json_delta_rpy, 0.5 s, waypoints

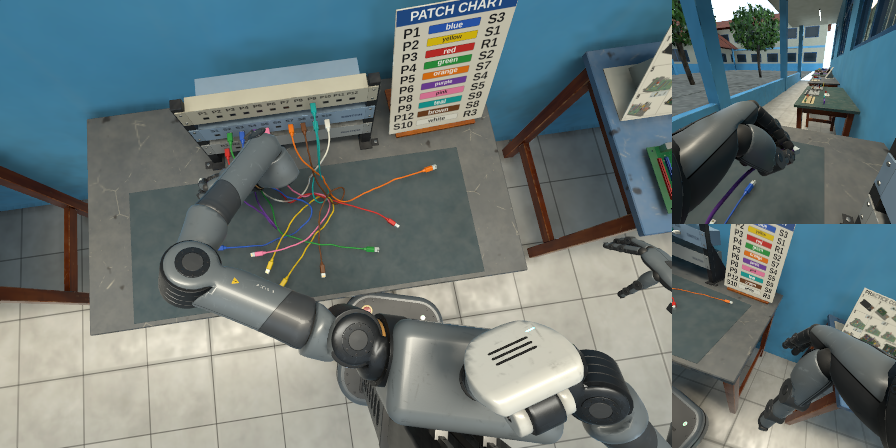R 309 -420 224, -7 29 -95, 98 18 -2, 96, tips 17 -13 122, 29 106 123, 6 107 125, -18 107 121. L 403 602 232, 24 63 -73, 76 -60 -27, 1, tips 19 -38 123, 24 -52 123, 6 -59 125, -14 -42 56. Base. Camera 127 240 1196, 21 3 -98, 12 -99 0

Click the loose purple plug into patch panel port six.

{"right": {"position": {"x": 0.3, "y": 0.3, "z": 0.0}, "thumb": {"thumb_x": -0.1, "thumb_y": 0.1, "thumb_z": 0.0}, "index": {"index_x": 0.0, "index_y": -0.1, "index_z": 0.0}, "middle": {"middle_x": 0.0, "middle_y": -0.1, "middle_z": 0.0}, "ring": {"ring_x": 0.0, "ring_y": -0.2, "ring_z": 0.1}}, "left": {"position": {"x": 44.1, "y": -102.7, "z": 56.3}, "rotation": {"roll": 1.2, "pitch": 0.1, "yaw": -27.7}, "grip": 0.00, "thumb": {"thumb_x": -0.5, "thumb_y": -12.9, "thumb_z": -4.5}, "index": {"index_x": 0.0, "index_y": 1.5, "index_z": -0.3}, "middle": {"middle_x": 0.0, "middle_y": 11.9, "middle_z": -5.9}, "ring": {"ring_x": 0.1, "ring_y": 0.1, "ring_z": 0.2}}}
